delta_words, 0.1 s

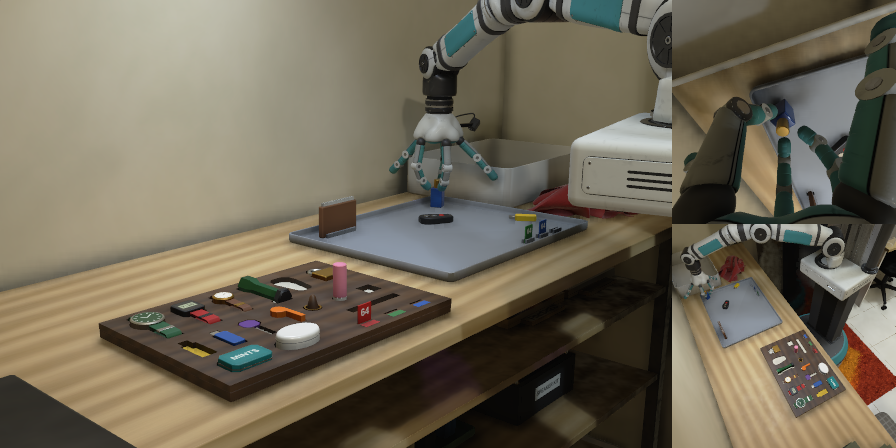R 216 341 1742, 0 100 0, -39 0 -92, 37, tips 0 -27 147, 113 -36 129, 15 21 147, -15 22 147, -113 -37 129. Base. Camera 1179, 0 24 97, 100 1 0

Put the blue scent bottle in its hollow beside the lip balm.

R down 5 tipaway 0 open 1t500500500i500500500m500500500r500500500l500500500
